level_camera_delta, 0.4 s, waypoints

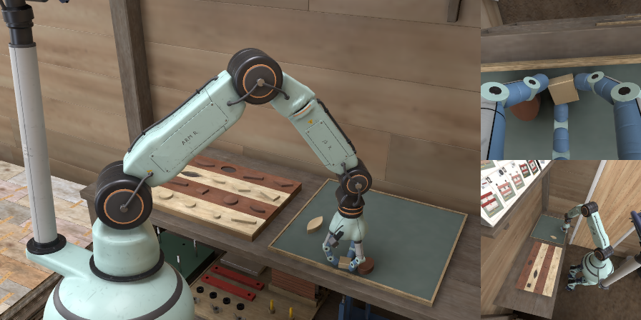R 246 875 1060, 0 100 0, -42 0 91, 33, tips 0 -24 146, 22 13 146, -21 12 147. Base. Camera 904, -1 48 88, 100 3 0

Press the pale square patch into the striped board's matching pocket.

R493474506500500500485t500503499i496497499m504497499
